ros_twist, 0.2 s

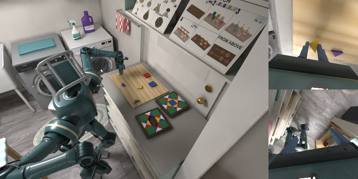R 307 -369 314, 0 0 -100, 0 -100 0, 110. L 161 626 67, -1 0 -100, 65 -76 0, 29. Base. Camera 527 -572 1099, -13 69 -72, 98 19 0

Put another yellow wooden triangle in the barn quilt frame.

right_twist: {linear: {x: 0.000, y: 0.000, z: 0.000}, angular: {x: 0.00, y: 0.00, z: 0.00}}
right_gripper: {position: 0.110}
left_twist: {linear: {x: 0.140, y: -0.174, z: 0.013}, angular: {x: 0.00, y: 0.04, z: -0.03}}
left_gripper: {position: 0.027}
cmd_vel: {linear: {x: 0.000, y: 0.000}, angular: {z: 0.00}}
